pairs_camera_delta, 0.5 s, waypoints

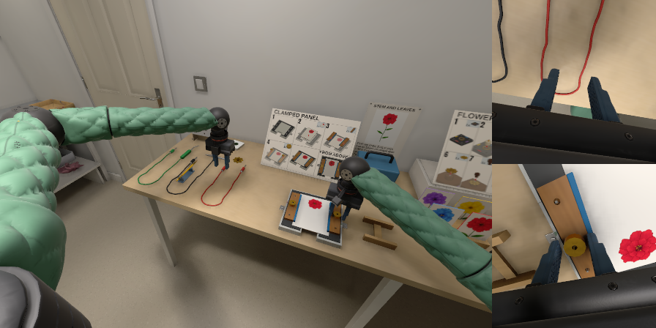R 344 189 783, 1 81 58, -86 -29 41, 36. L -104 3 894, 0 81 58, 92 22 -31, 41. Base. Head 25 35. Camera 660, 0 -81 -58

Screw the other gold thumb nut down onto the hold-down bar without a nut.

R: position x=+0 y=+0 z=+0 rotation rx=-0.4 ry=-53.8 rz=-38.5 | L: position x=+0 y=+0 z=+0 | base forward=+0 left=+0 turn_left=+0.0
